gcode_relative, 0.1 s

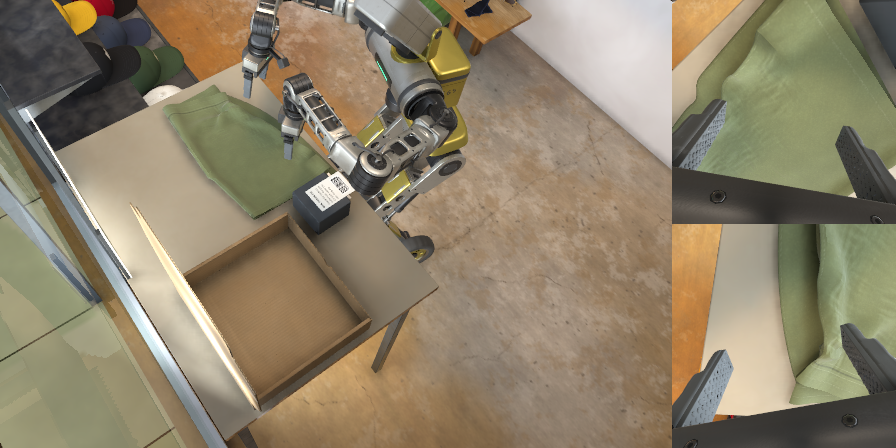R 445 -150 90, 19 6 -98, 66 73 18, 91. L 401 88 99, 8 3 -100, 57 82 7, 93. Base. Camera 678 1009 1403, -20 -43 -88, -94 34 5

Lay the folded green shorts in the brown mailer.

T1 G91 G1 X0.3 Y0.9 Z0.8 A0.7 B-0.2 C-3.8 S91.0
T2 G91 G1 X5.2 Y1.6 Z1.2 A0.5 B-0.1 C-3.6 S89.6
